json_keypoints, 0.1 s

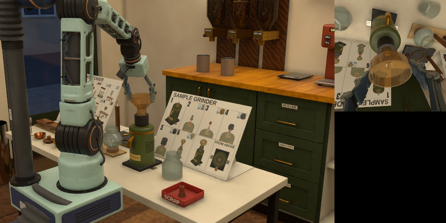R 471 218 290, 41 21 -89, -44 90 1, 88. Base. Camera -605 -959 656, 70 67 -26, 69 -72 0
{"arm": {"points": [421.7, 192.9, 396.8, 495.2, 170.0, 290.0, 447.2, 266.5, 290.8]}, "base": [0.0, 0.0, 0.000]}

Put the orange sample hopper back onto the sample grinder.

{"arm": {"points": [423.0, 194.2, 384.2, 492.8, 176.7, 277.2, 451.0, 261.1, 277.6]}, "base": [0.2, 0.1, 0.000]}
